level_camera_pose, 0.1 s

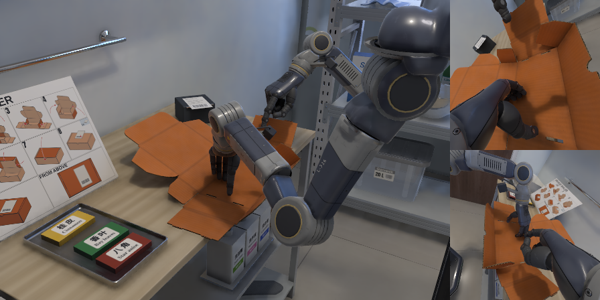R 165 463 1163, -1 99 -11, -90 -6 -44, 0, tips 33 78 94, 29 110 122, 5 40 64, -10 38 59, -22 37 55. L 25 590 1033, -1 99 -11, 1 -11 -99, 74, tips 15 -3 124, 21 -91 125, 4 -92 125, -12 -92 122, -28 -93 108. Base. Camera 1372, 1 43 90, 100 -2 0
R541616541499599489410494456000t500500500i500500500m500500500r500500500l500500500 L506648508499599489501489401074t500500500i500500500m500500500r500500500l500500500 B500500500

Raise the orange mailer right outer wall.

R540616536509599493406506466000t500501501 L505649507498599484489484402076m500497501
